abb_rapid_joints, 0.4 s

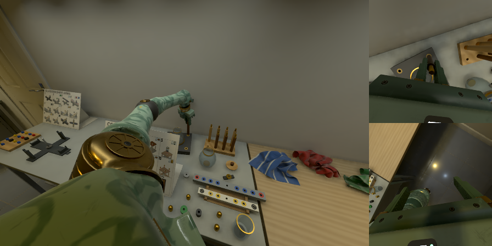R joints 36 133 -17 132 140 -70 43, 331 -398 411, 37 0 -93, -1 -100 0, 110. L joints 61 70 -57 46 109 -82 12, 458 695 143, 23 6 -97, 28 -96 1, 17. Torso joints 366. Base. Head 62 34. Camera 98 78 622, 39 73 -56, 88 -47 0
T_ROB_R: MoveAbsJ [35.8,132.7,-17.4,132.3,139.8,-69.6,43.1], vmax, fine, tool0;
T_ROB_R: g_MoveTo 110.0;
T_ROB_L: MoveAbsJ [60.8,70.5,-56.6,46.2,108.6,-81.8,11.7], vmax, fine, tool0;
T_ROB_L: g_MoveTo 16.7;
Set_torso [366.3];
Set_base [0.0,0.0,0.0];
Set_head [61.9,34.0];

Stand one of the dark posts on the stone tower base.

T_ROB_R: MoveAbsJ [35.7,132.7,-17.4,132.3,139.8,-69.6,43.2], vmax, fine, tool0;
T_ROB_L: MoveAbsJ [59.5,69.3,-56.5,44.6,108.2,-79.7,10.1], vmax, fine, tool0;
T_ROB_L: g_MoveTo 0.0;
Set_head [61.7,34.0];
